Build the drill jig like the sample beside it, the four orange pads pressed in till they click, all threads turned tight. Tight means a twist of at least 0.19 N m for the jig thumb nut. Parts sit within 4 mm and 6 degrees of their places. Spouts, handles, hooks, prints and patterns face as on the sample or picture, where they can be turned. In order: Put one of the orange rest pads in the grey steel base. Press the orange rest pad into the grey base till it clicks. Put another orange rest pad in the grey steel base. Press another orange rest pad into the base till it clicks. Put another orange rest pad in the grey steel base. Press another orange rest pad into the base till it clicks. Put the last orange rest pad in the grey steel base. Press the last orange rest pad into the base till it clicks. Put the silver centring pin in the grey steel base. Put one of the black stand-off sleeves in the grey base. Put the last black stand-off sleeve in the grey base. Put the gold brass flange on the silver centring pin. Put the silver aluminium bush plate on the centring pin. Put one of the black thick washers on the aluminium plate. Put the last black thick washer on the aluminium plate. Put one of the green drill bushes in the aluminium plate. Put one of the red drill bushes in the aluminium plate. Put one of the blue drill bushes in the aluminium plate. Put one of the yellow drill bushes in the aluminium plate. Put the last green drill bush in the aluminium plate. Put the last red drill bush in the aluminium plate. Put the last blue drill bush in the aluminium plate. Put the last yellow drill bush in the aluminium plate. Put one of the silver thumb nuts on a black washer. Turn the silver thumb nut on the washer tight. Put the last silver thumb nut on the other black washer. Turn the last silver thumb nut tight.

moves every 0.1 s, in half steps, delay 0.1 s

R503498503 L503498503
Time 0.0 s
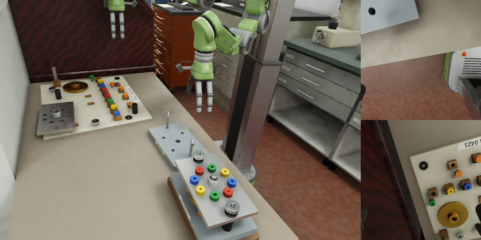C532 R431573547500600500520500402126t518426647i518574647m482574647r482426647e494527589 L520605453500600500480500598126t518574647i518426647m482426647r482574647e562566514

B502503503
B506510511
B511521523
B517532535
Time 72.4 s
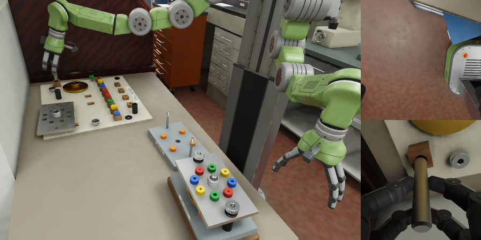C532 R361609513467594492522500403009t519488646i518513646m482505643r482495643e459556528 L584614366500600500436500577126t518574647i518426647m482426647r482574647e592573439

hold
hold
R512488495
R524482486
R550480468
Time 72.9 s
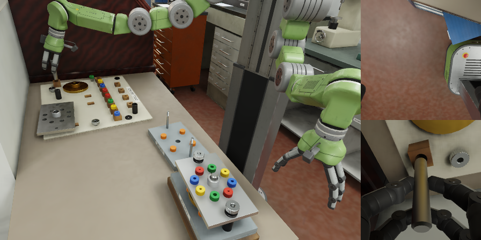C532 R361608513467594492522500403009t519488646i518513646m482505643r482495643e459556528 L584614366500600500436500577126t518574647i518426647m482426647r482574647e592573439

R574484450
R590488438
R595490434
R596496435499498497500
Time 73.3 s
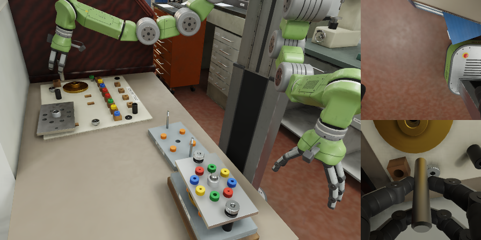C532 R374605504466594492522500403009t519488646i518513646m482505643r482495643e469566525 L584614366500600500436500577126t518574647i518426647m482426647r482574647e592573439

R596498435
R595498437e563526478 Le499502497
R594498436500498500500
R595498434
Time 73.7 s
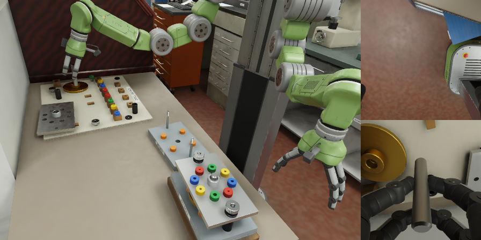C532 R393605491466594492523500403009t519488646i518513646m482505643r482495643e482574520 L584614366500600500436500577126t518574647i518426647m482426647r482574647e592574439

R597500433
R596496435
R595498437501498498500
R594498436
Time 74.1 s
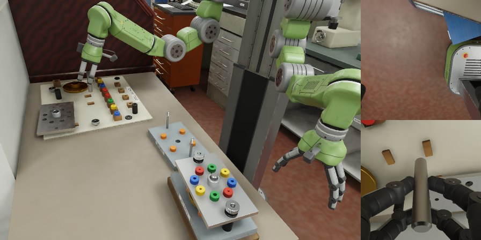C532 R413604477466594492524500403009t519488646i518513646m482505643r482495643e495579517 L584614366500600500436500577126t518574647i518426647m482426647r482574647e592574439

R594498436i501469482
R594498436i501469482
R595498437499498497500i501469482
R595498437i501469482
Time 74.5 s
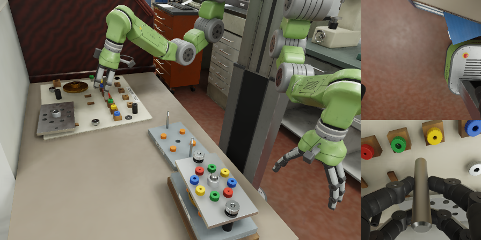C532 R432604464466594492525501403009t519488646i518513646m482505643r482495643e504581514 L584614366500600500436500577126t518574647i518426647m482426647r482574647e592574439

R594498436i501469482
R593498437i501469482
R593496437500498500500i501469482
R594496438i502469482
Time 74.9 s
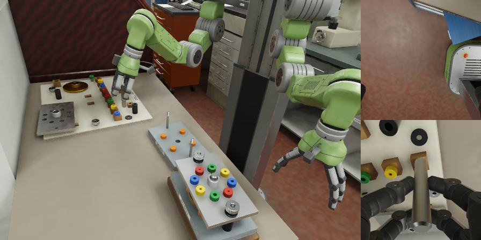C532 R451604451467594492525500403009t519488646i518513646m482505643r482495643e512582511 L584614366500600500436500577126t518574647i518426647m482426647r482574647e592574439

R593498437498498499500i502469482
R593498437i502469482
R593498437i502469482
R592498439i502469482
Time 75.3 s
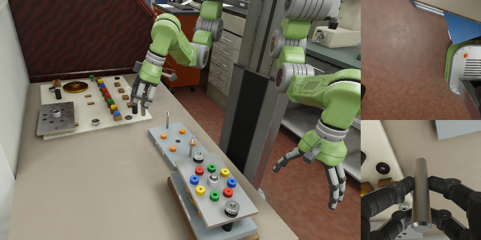C532 R470604437466594491526500404009t519488646i518513646m482505643r482495643e518581505 L584614366500600500436500577126t518574647i518426647m482426647r482574647e592574439

R592500439499498497500i502469482
R591506441i502469482
R586512445498498499500i502469482
R565524458i502469482
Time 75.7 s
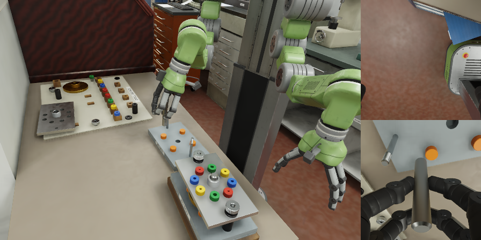C532 R489604424467594491527500404009t519488646i518513646m482505643r482495643e524579498 L584614366500600500436500577126t518574647i518426647m482426647r482574647e592574439

R543530473i502469482
R519528490i502469482
R505520498i502469482
R500512504i502469482
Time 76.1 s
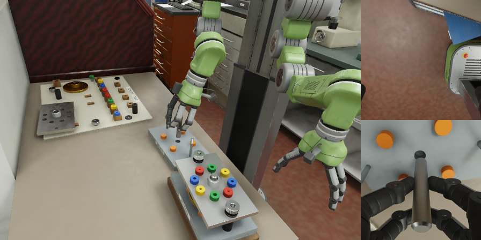C532 R499610417467594491527500404009t519488646i518513646m482505643r482495643e527581494 L584614366500600500436500577126t518574647i518426647m482426647r482574647e592574439

Ri502469482
R501498503i502469482
Ri502469482
R501498503i502469482
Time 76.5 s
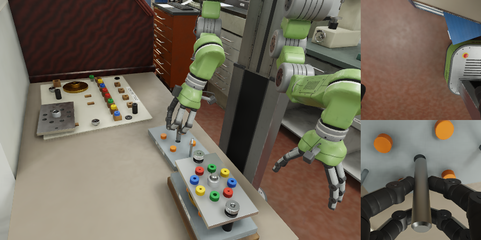C532 R499612417467594490527500404009t519488646i518513646m482505643r482495643e527582494 L584614366500600500436500577126t518574647i518426647m482426647r482574647e592574439

R500502504i502469482
R500508504t499521489i502469482
R500510504i502469482
R501508503i502469482
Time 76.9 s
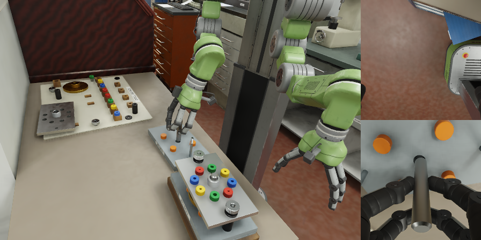C532 R499613417467594490527500404009t519488646i518513646m482505643r482495643e527582495 L584614366500600500436500577126t518574647i518426647m482426647r482574647e592574439

R501506503i502469482
R501506503i502469482
R501504503i502469482
Ri502469482
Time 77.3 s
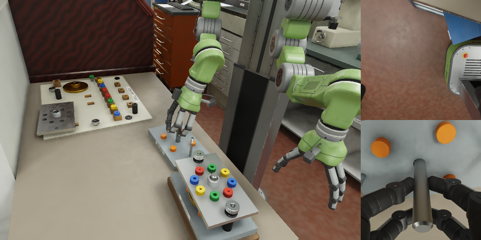C532 R499615417467594490527500404009t518488646i518513646m482505643r482495643e527583495 L584614366500600500436500577126t518574647i518426647m482426647r482574647e592574439

Ri502469482
Ri502469482
Ri502469482
Ri502469482
R498498503i502469482
R497498505i502469482
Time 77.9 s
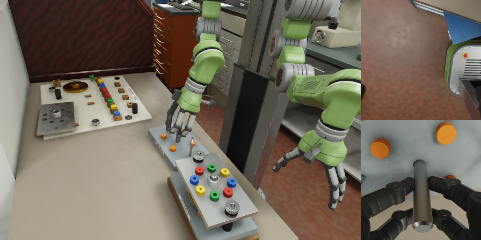C532 R499615417467594490528500404009t518488646i518513646m482505643r482495643e527583495 L584614366500600500436500577126t518574647i518426647m482426647r482574647e592574439

Ri502469482
Ri502469482
Ri502469482
Ri502469482
R501500503i502469482
R501506503i502469482
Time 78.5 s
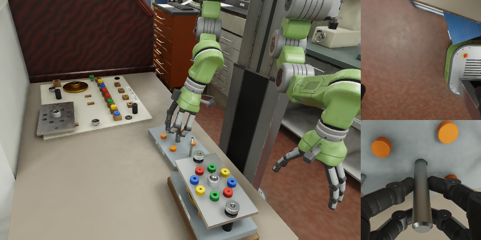C532 R499615417467594490528500404009t518488646i518513646m482505643r482495643e527583495 L584614366500600500436500577126t518574647i518426647m482426647r482574647e592574439

R501508503i502469482
R501508503i502469482
R501504503t500511496i501483493m500488495r500512495
Rt500501500i500499500m500499500r500501500
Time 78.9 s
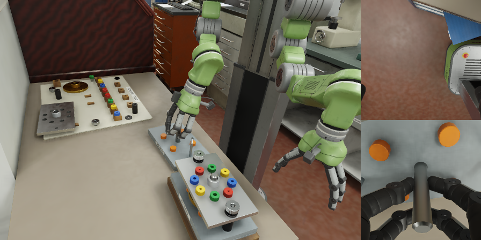C532 R499617417467594490528500404009t518488646i518513646m482505643r482495643e527584496 L584614366500600500436500577126t518574647i518426647m482426647r482574647e592574439

Rt500499500i500501500m500501500r500499500
R501496503t500499499i500502499m500501499r500499499
Rt500498499i500501499m500502499r500498499
Rt500498500i500502500m500502500r500498500
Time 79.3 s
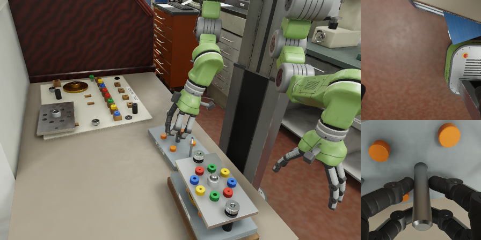C532 R499617417467594490528500404014t518486646i518516646m482508643r482493643e527584496 L584614366500600500436500577126t518574647i518426647m482426647r482574647e592574439

R501488503t500496500i500503500m500503500r500497500
R500474504t500497500m500504501r500495501
R501454503i500502500m500507502r500492502
R501434503t500499500m500507502r500492502
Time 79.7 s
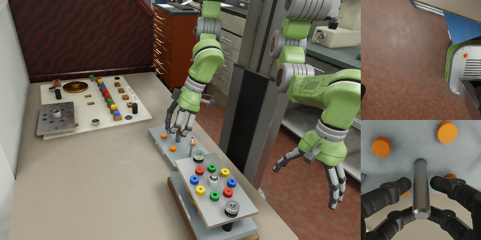C532 R499614417467594490528500404020t518482646i518518646m482511643r482490643e527583495 L584614366500600500436500577126t518574647i518426647m482426647r482574647e592574439

R497428505m500507502r500493502
R490440513t500499501
R476462530t501495500i500504500m500507501r500493501
R454478552501500498500t501495500
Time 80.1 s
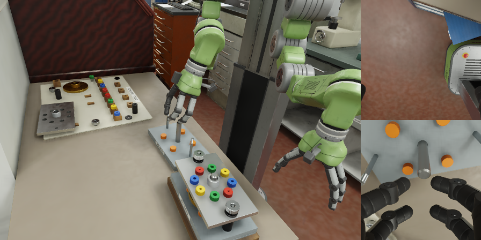C532 R498601419467594490528499404022t518481646i518519646m482518646r482482646e527577493 L584614366500600500436500577126t518574647i518426647m482426647r482574647e592574439

R437494570502500497500m500504501
R430504580503500495500
R430512580503502495500
R430516580502502497500
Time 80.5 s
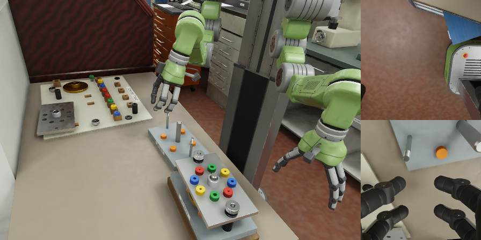C532 R487600431470595491528499404030t519477646i518523646m482523646r482477646e523578502 L584614366500600500436500577126t518574647i518426647m482426647r482574647e592574439

R430520580502502497500
R430520580502500497500
R430520580502500497500
R430522580502502497500
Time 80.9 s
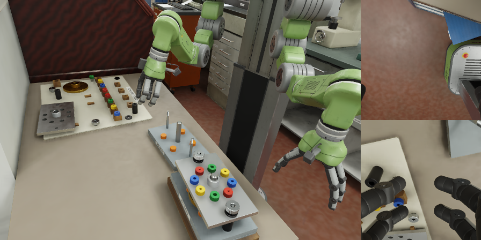C532 R471604449473596492528499404030t519477646i518523646m482523647r482477646e519582512 L584614366500600500436500577126t518574647i518426647m482426647r482574647e592574439

R436524572502502497500
R445526561
R462524543
R482522524
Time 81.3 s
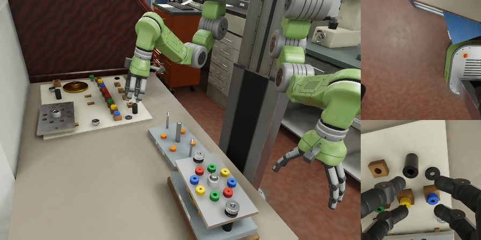C532 R458610462475597492527499404030t519476646i518523646m482523647r482477646e517585519 L584614366500600500436500577126t518574647i518426647m482426647r482574647e592574439

R494514510
hold
hold
hold
R501508503
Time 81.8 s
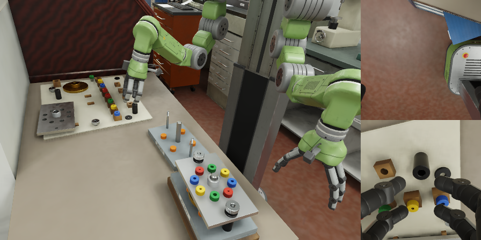C532 R457612464475597493527500404030t519476646i518523646m482523647r482477646e517587520 L584614366500600500436500577126t518574647i518426647m482426647r482574647e592574439

R501518503
R501528503
R501530503
R501526503
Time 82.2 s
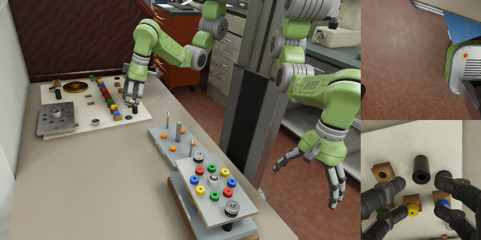C532 R457615464475597493527500404030t519476646i518523646m482523647r482477646e517589521 L584614366500600500436500577126t518574647i518426647m482426647r482574647e592574439

R499520502500500500500t500502500i500498500m500497500r500502500
R500512500t500507500i500493500m500495500r500507500
R501506503t500510500i500491500m500495500r500510500
Rt500504500i500496500m500495500r500504500
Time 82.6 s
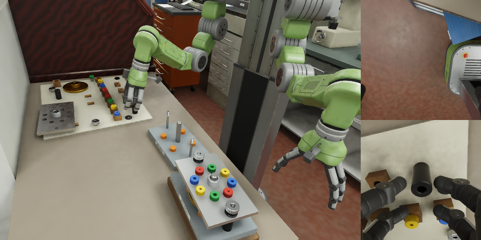C532 R456620464475597493527500404026t519479646i518521646m482521647r482479646e518591522 L584614366500600500436500577126t518574647i518426647m482426647r482574647e592574439

R501500503t500501500i500501500m500495500r500504500
Rt500501500i500498500m500499500r500501500
Rt500508497i500488496m500491496r500510496
Rt500514495i500479492m500483492r500518492
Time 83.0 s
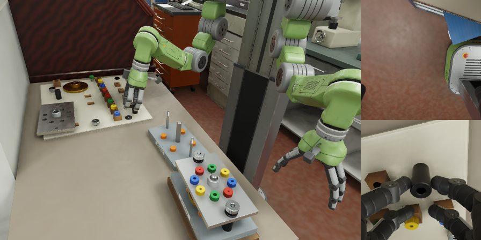C532 R456620464475597493527500404020t519483646i518519647m482516647r482485646e518591522 L584614366500600500436500577126t518574647i518426647m482426647r482574647e592574439

R501496503t500518492i500474488m500478489r500522489
R501484503m500484493r500515493
R501472503t500518492r500513494
R501468503
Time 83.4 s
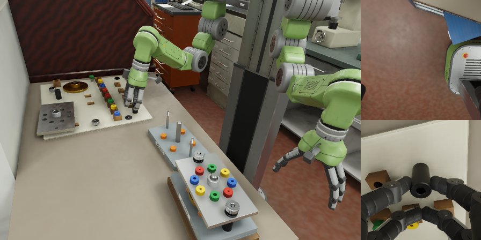C532 R457620464475597493526500404015t519485646i518516646m482506642r482495642e518591522 L584614366500600500436500577126t518574647i518426647m482426647r482574647e592574439

R502470501
R502480501
hold
hold
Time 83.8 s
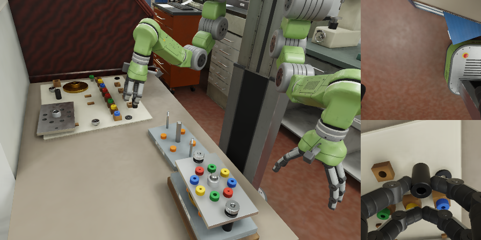C532 R457614464475597493527500404015t519485646i518516646m482506643r482495642e517588521 L584614366500600500436500577126t518574647i518426647m482426647r482574647e592574439

hold
R505488498
R515474490
R537462471500498500500
R557454452500496500500
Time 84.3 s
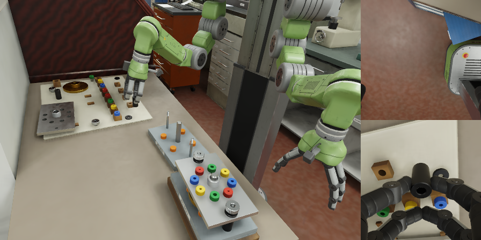C532 R458612463475597493526500404015t519485646i518516646m482506643r482495642e517587520 L584614366500600500436500577126t518574647i518426647m482426647r482574647e592574439

R570454441501496498500
R574456438501496498500
R575458437499496497500
R574458438498496499500
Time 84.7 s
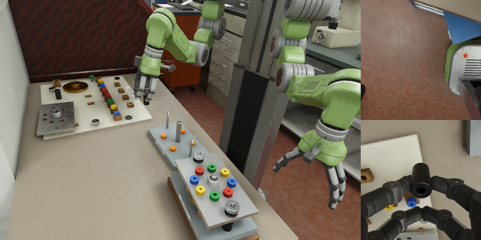C532 R471603451475597493529501404015t519485646i518516646m482506643r482495642e519581514 L584614366500600500436500577126t518574647i518426647m482426647r482574647e592574439

R569464443498496499500
R563472449498496499500
R547486462
R532500476501498498500
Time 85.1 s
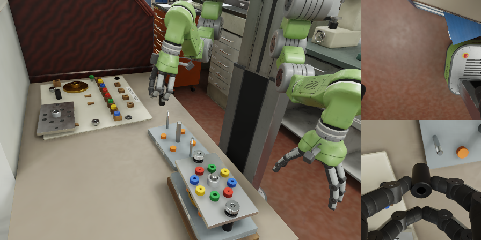C532 R485596439476597492531500405015t519485646i518516646m482506643r482495642e521575507 L584614366500600500436500577126t518574647i518426647m482426647r482574647e592574439

R514512492
R504514500
R500510504
Re506470522
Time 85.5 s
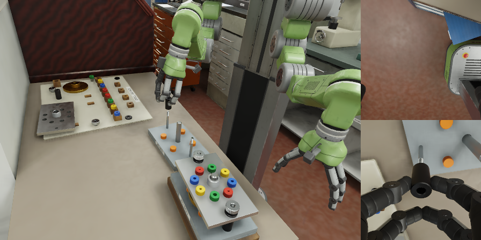C532 R489597435476597493532501405015t519485646i518516646m482506643r482495642e522575504 L584614366500600500436500577126t518574647i518426647m482426647r482574647e592574439

Re506464522
hold
hold
R499504502
R499508502
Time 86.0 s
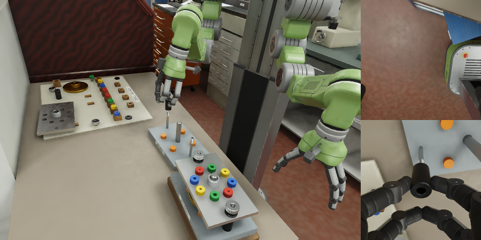C532 R489598435477597492532500405015t519485646i518516646m482506643r482495642e522576505 L584614366500600500436500577126t518574647i518426647m482426647r482574647e592574439

R500510504
R500508504e500506504
R501508503e500504504
R501508503e500502504
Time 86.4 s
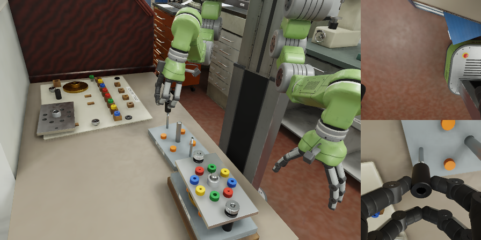C532 R489600435477597492532500405015t519485646i518516646m482506643r482495642e522577505 L584614366500600500436500577126t518574647i518426647m482426647r482574647e592574439

R501506503e500502504
Re499502502
hold
hold
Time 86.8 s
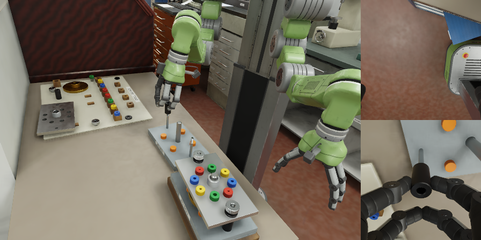C532 R489602435477597492532500405015t519485646i518516646m482506643r482495642e523577505 L584614366500600500436500577126t518574647i518426647m482426647r482574647e592574439

R501512503e503504506
R501528503e503512511
R501542503e506520515
R501546503
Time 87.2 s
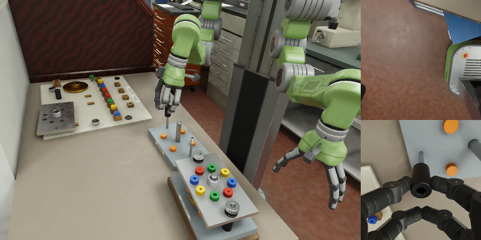C532 R489606435477597493532501405015t519485646i518516646m482506643r482495642e523578506 L584614366500600500436500577126t518574647i518426647m482426647r482574647e592574439

R501550503
R501546503497500501500
R501534503
R500522504
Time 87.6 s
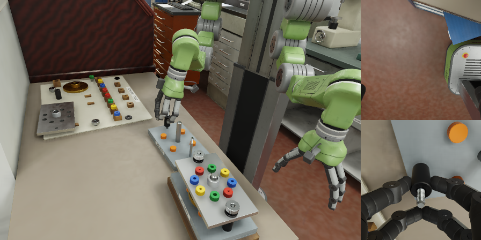C532 R489615435476597492532500405015t519485646i518516646m482506643r482495642e524584508 L584614366500600500436500577126t518574647i518426647m482426647r482574647e592574439

hold
R501502503
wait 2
Rt499513495i501480492m500490495r500510495
R500496504t500504499i500493498m500496499r500503499
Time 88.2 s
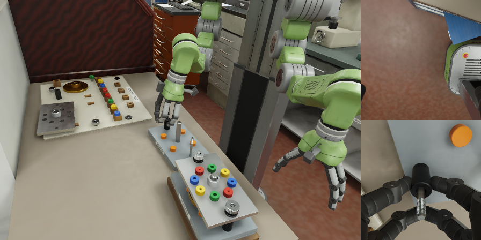C532 R489618435476597492532500405015t519485646i518516646m482506643r482495642e524586509 L584614366500600500436500577126t518574647i518426647m482426647r482574647e592574439

Rt500499500i500501500m500501500r500499500
Ri500501500m500501500r500499500
R499498502t500498500i500502500m500502500r500498500
R499494502t500498500m500502500r500498500
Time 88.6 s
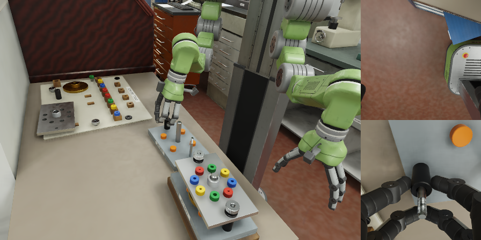C532 R489617435476597492532500405019t519483647i518519647m482508643r482494643e524586510 L584614366500600500436500577126t518574647i518426647m482426647r482574647e592574439

R501480503t500495500i500504500m500507501r500493501
R501462503m500510502r500489503
R494440506i500502500m500510503r500488503
R483426509m500508502
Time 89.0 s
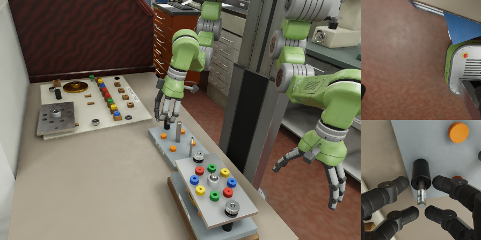C532 R489614435476597492532500405026t519479647i518521647m482513644r482488644e524584509 L584614366500600500436500577126t518574647i518426647m482426647r482574647e592574439

R456432521r500494501e483450497 Le500502500
R428450533t500499500i500501500m500504501r500496501
R407472542r500497501
R401490545
